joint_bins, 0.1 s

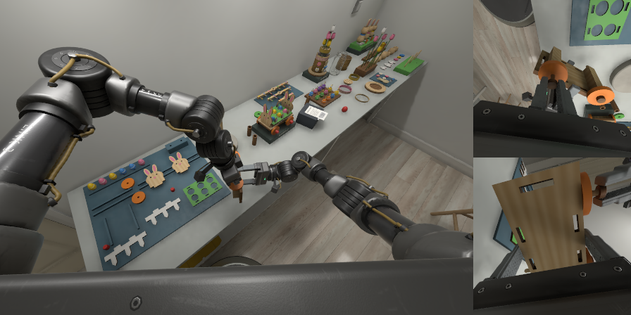R joints 37 18 -51 53 -63 44 90, 488 -21 118, -8 100 0, -1 0 100, 99. L joints 93 8 -108 112 -59 -10 120, 427 -7 208, 6 -24 -97, 95 31 -2, 17. Torso joints 813. Base. Camera 124 -3 749, 59 -2 -81, -3 -100 0

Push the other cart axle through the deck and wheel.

128 128 128 128 128 128 128 207 127 128 127 127 129 127 127 20 128 128 128 128
